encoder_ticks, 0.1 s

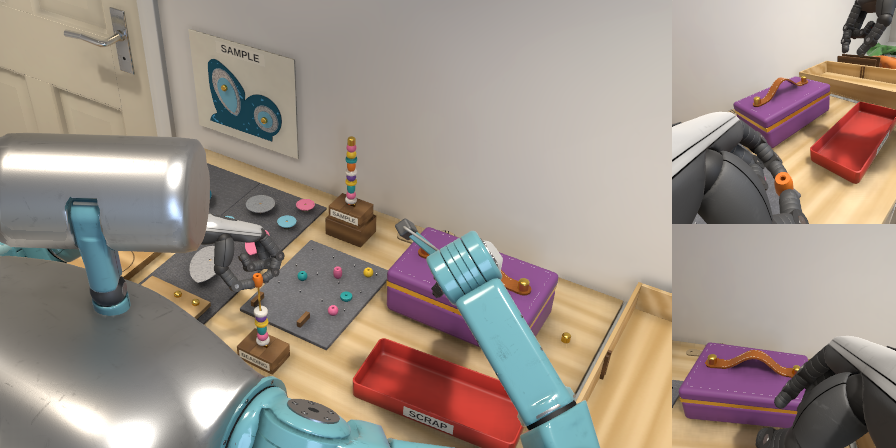R joints 65 58 -33 131 57 -87 86, 512 -216 221, 17 47 -87, 94 -34 0, 13, tips 15 27 124, 16 67 126, 6 44 74. L joints 51 40 -35 132 64 -75 53, 426 56 155, -21 -53 -82, -91 42 -4, 3, tips 18 -33 106, 19 -59 107, 7 -44 67. Torso joints 227. Base. Camera -341 -551 1026, 68 41 -61, 52 -85 0
2788,2706,1668,3536,2701,1057,3021,13,15,27,124,16,67,126,6,44,74,2628,2498,1644,3552,2777,1200,2654,3,18,-33,106,19,-59,107,7,-44,67,227,0,0,2048

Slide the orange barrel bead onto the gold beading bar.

2787,2707,1668,3537,2700,1057,3021,13,15,27,124,15,67,126,6,44,74,2601,2503,1637,3548,2758,1222,2638,1,18,-35,105,19,-57,107,7,-44,67,227,0,0,2048
